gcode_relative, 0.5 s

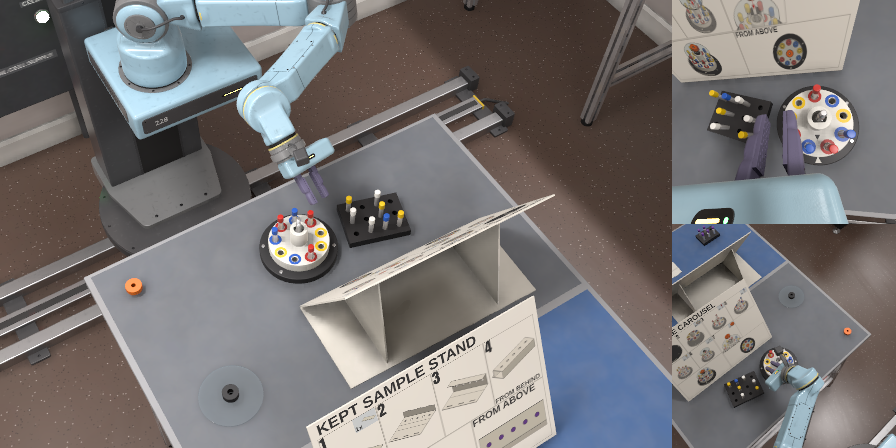R 645 77 133, 78 10 -61, 13 -99 0, 16. Camera 1476 -425 1445, -47 32 -82, 52 85 3

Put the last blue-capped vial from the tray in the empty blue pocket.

G91 G1 X50.5 Y93.6 Z-23.5 A0.0 B-0.5 C16.5 S16.3
